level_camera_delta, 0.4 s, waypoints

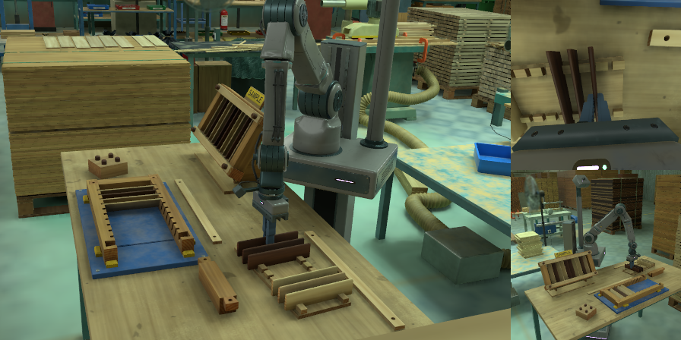R 64 704 1372, 1 100 0, -45 1 89, 6. Base. Camera 754, 1 35 94, 100 -4 0

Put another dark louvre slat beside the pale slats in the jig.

R489445503502500502494 B500500500
